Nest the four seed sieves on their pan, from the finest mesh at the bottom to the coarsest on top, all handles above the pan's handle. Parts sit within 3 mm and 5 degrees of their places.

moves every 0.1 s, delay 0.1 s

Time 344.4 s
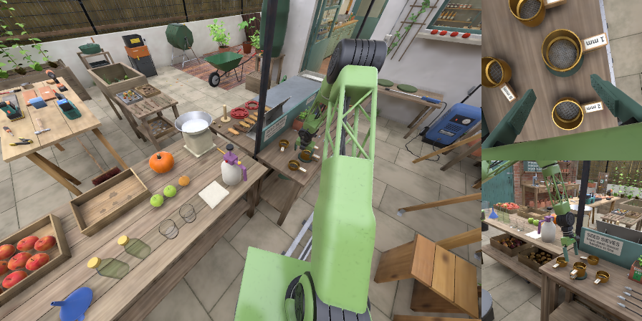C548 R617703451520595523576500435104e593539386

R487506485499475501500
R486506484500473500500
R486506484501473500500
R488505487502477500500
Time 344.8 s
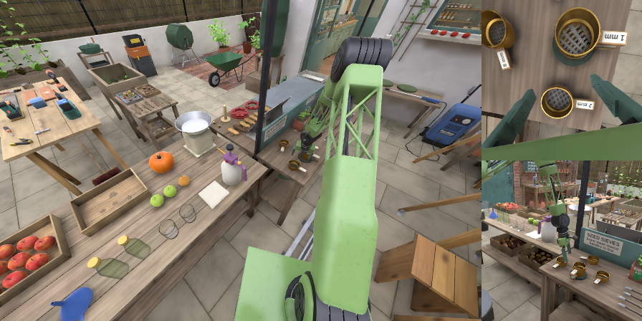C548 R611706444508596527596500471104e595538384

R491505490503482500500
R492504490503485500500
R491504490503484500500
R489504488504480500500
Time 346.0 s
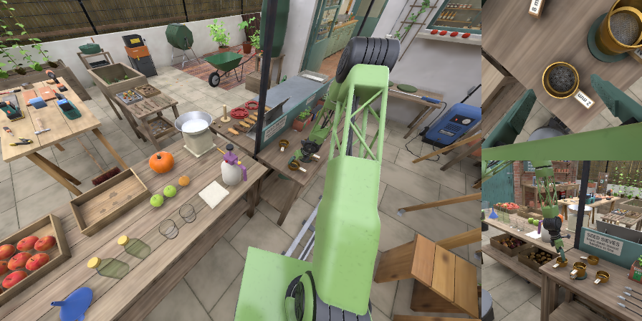C548 R603709434492596528597501526104e598538383

R501501498496500499500
R501501499499500499500
R499500500501500500500
R499500500503499501500
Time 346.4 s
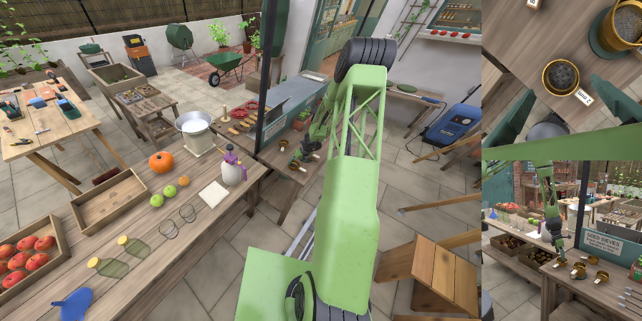C548 R603709434493597523597500526104e597538384

R501499501504499501500
R501499501504500501500
R499500501504500501500
R499500501504500501500
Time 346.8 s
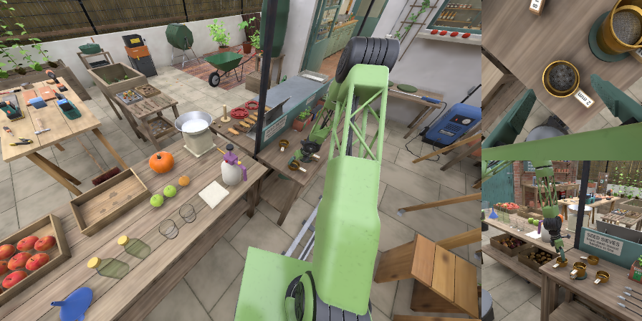C548 R603709434492596528596500527104e599538383

R500500501504500501500
R500499501505500501500
R499500501504500501500
R499500501504500502500
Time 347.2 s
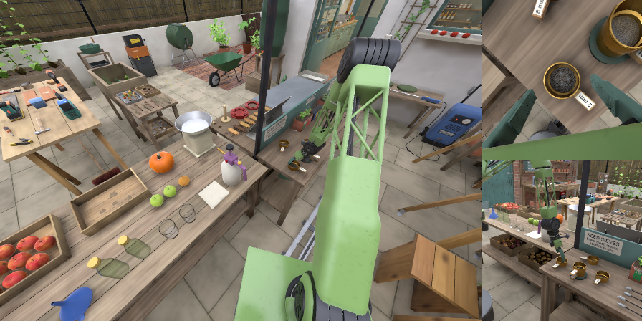C548 R603709434491594534596500527104e600538383

R500499502504500502500
R500499502506499501500
R499499503509499502500
R499499502510500503500
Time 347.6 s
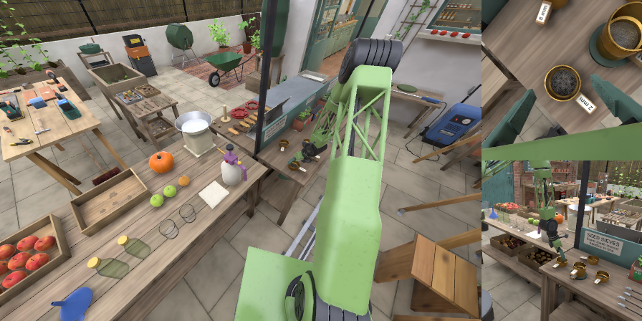C548 R602709435489591539596501527104e601539383

R500498501507500502500
R499498501504500501500
R499500501
hold
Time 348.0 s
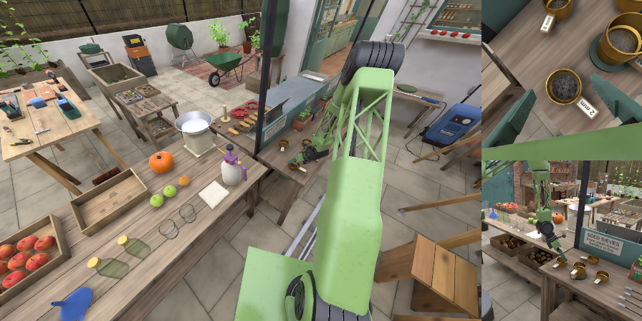C548 R602708436486586549596500528104e604540383

hold
hold
R500508502
R499517504
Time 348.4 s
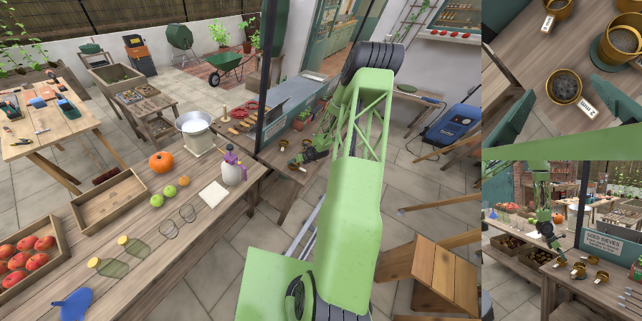C548 R602708436486586550596500528104e604541383

R499522504
R499520503
R499516503
R499515502
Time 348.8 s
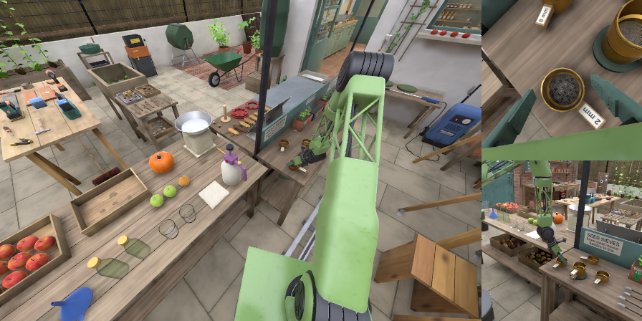C548 R602717438486586550596500528104e605548388

R500511501
R500507500
R500504500
hold
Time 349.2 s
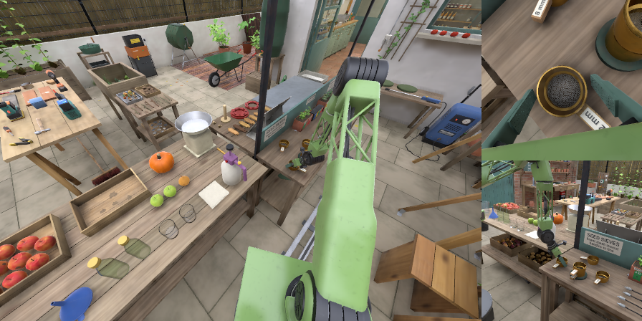C548 R601721438486586550596500528104e605553390

hold
R500499500501500500464
hold
hold
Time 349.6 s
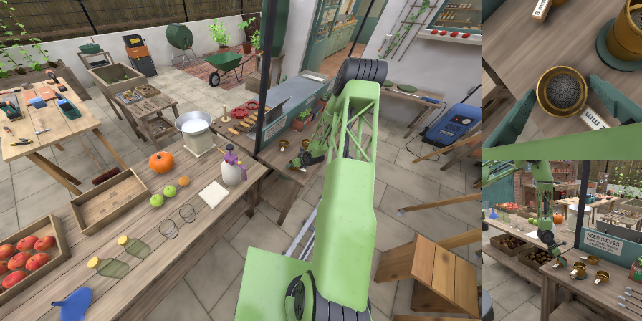C548 R601721438486585550596500528096e605553390

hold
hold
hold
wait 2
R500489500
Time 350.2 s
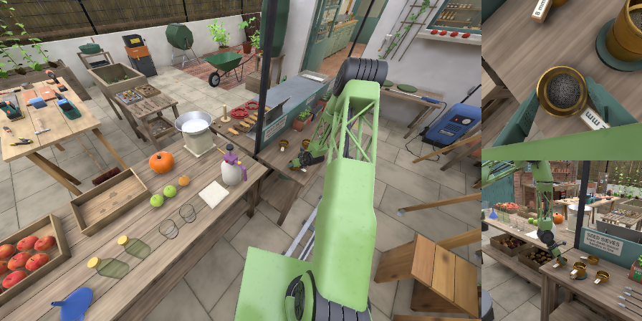C548 R601721438486585550596500528080e605553390

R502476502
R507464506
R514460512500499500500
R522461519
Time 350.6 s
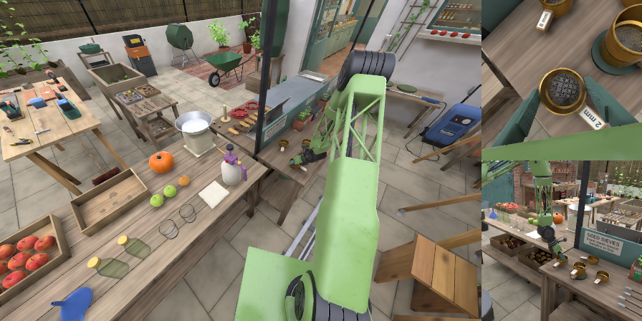C548 R603712439486585550596500527081e605545386

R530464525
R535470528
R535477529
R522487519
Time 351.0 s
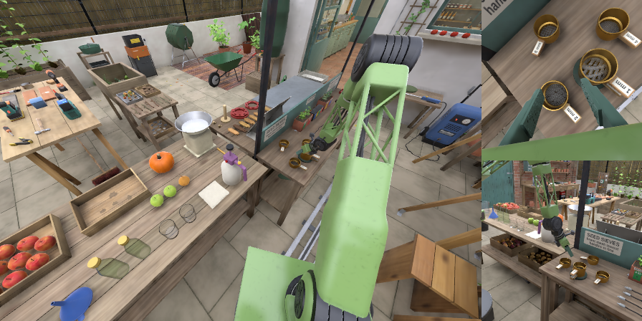C548 R614697449485585550596500528068e609535378

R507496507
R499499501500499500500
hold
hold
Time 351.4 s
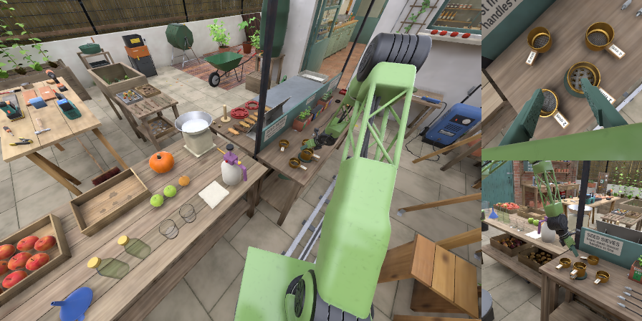C548 R620694454485585550596500529068e612535377

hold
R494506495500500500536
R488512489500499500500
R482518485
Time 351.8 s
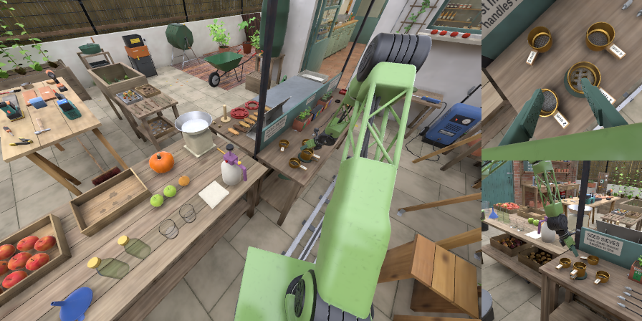C548 R619695453485585550596500529071e611535377

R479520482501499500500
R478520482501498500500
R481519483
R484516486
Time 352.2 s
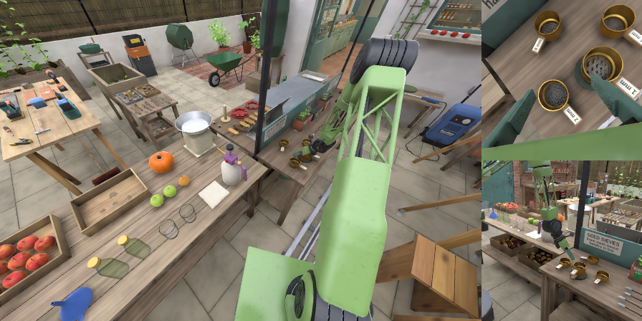C548 R612701447484585550595500531104e609539381

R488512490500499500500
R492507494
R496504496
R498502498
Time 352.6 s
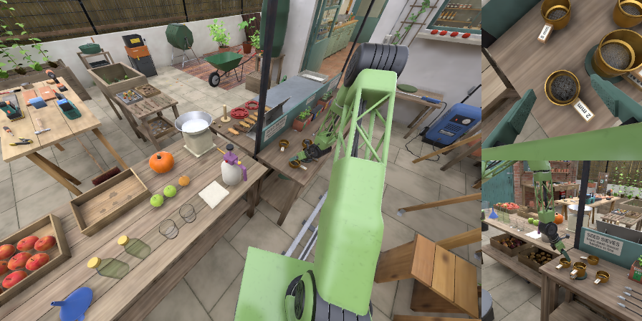C548 R606708442483585550595500532104e607542383

hold
hold
R499509502
R498517504
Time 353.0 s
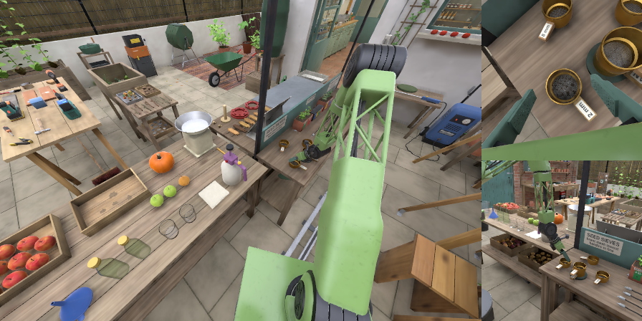C548 R605708441483585550595500532104e607542384

R498521505
R498519504
R499517502
R499515502
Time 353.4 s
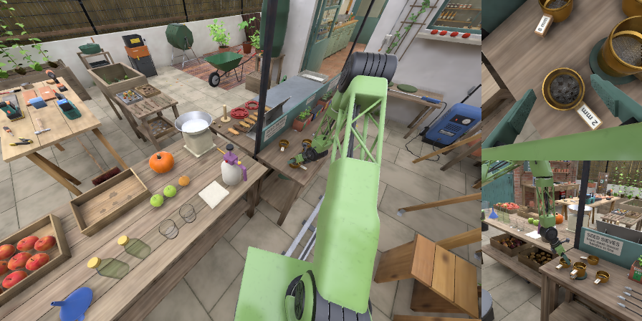C548 R604716443483585550595500532104e607549388

R500510501
R500507500
R500504500
hold
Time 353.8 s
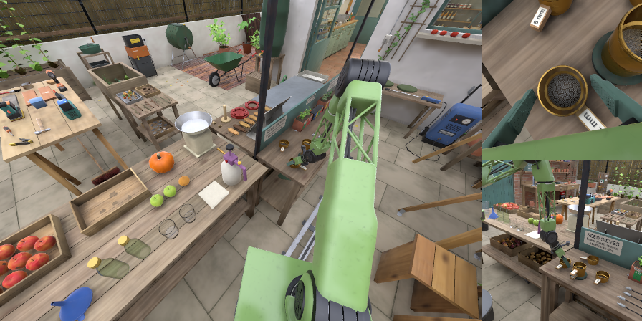C548 R604721443483585550595500532104e608554390

hold
R500500500500500501464
hold
R500500500500500500500
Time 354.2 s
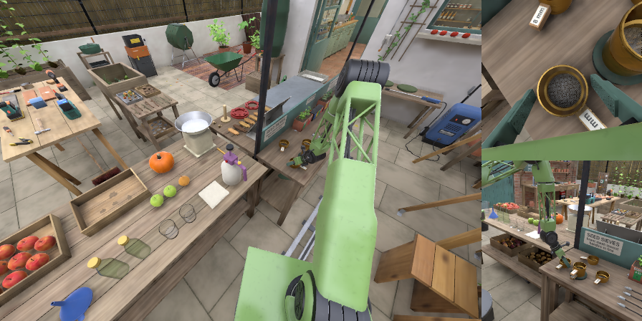C548 R604721443483585550595500532101e608554390

hold
hold
hold
hold
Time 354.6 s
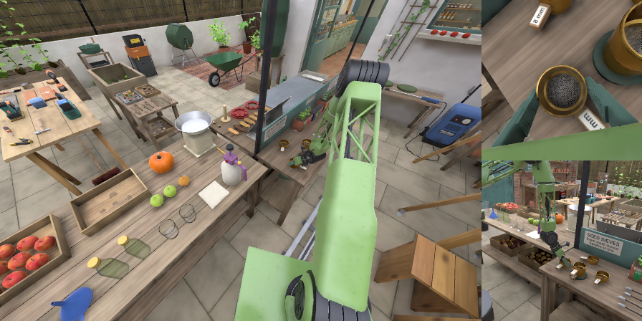C548 R604721443483585550595500532081e608554390

hold
R501489500
R502477501
R506465504500499500500
R511461508
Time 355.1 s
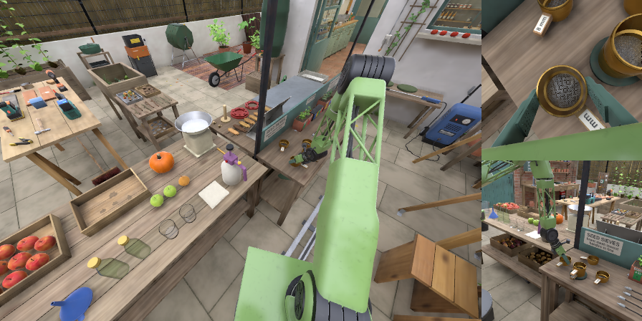C548 R604715444483585550595500532081e607550388

R519460514500499500500
R526463519500499500500
R532469524500498500500
R535475526
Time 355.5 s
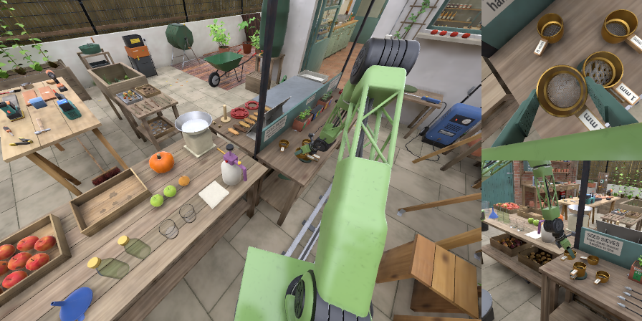C548 R612700449482585550594500534081e609538380

R534481524500499500500
R530485522500499500500
R523492517
R516500512
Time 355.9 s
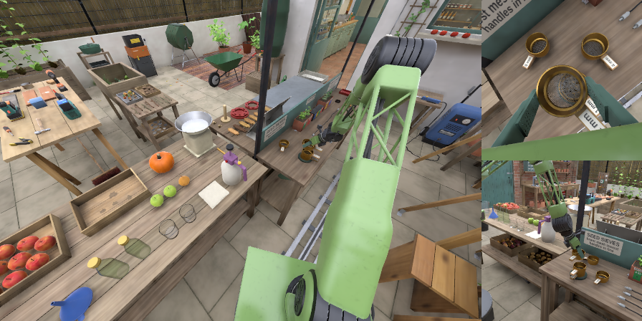C548 R627691460480585549593501536081e616537376

R509505507
R504505503
hold
R500500500
